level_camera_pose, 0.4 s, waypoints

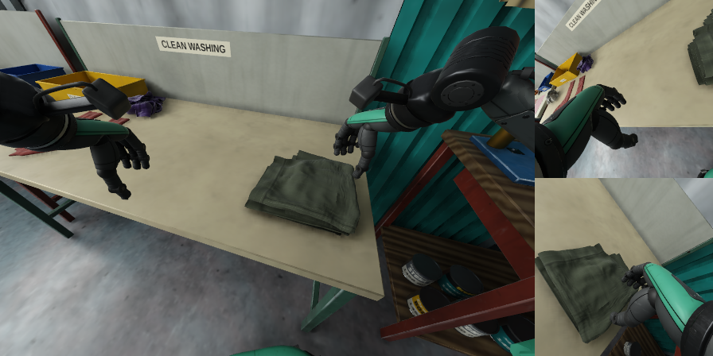R 185 234 314, 0 100 0, -15 0 99, 65, tips 15 7 124, 21 87 125, 4 87 125, -12 87 122, -28 90 109. L -245 233 247, 0 100 0, 14 0 -99, 65, tips 15 -7 124, 21 -87 125, 4 -87 125, -13 -87 122, -28 -89 109. Base. Head -9 32. Camera 1235, 2 68 73, 100 -3 0
R546558328500600500485500599065t500500500i500500500m500500500r500500500l500500500 L439558312500600500514500401065t500500500i500500500m500500500r500500500l500500500 B500500500 E500500

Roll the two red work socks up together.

Rm500501500 L438558312500600500514500401064 B549607473
